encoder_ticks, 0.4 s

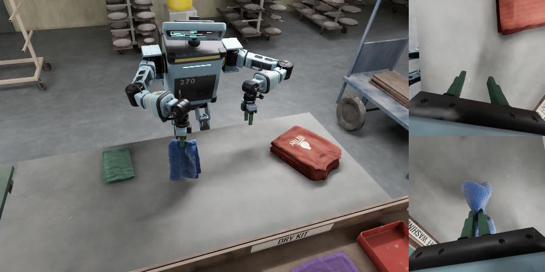R joints 107 25 -78 67 85 -101 -32, 597 -189 1069, 1 0 -100, -96 28 -1, 8. L joints 102 57 -88 126 77 -86 -19, 418 241 993, 18 1 -98, 98 3 18, 49. Torso joints 476. Base. Camera 1590 -373 2004, -72 21 -66, 26 96 3
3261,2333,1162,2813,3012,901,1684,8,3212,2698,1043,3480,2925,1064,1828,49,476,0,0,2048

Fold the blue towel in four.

3279,2340,1139,2744,3020,921,1464,6,3215,2698,1045,3482,2927,1062,1828,49,475,0,0,2048
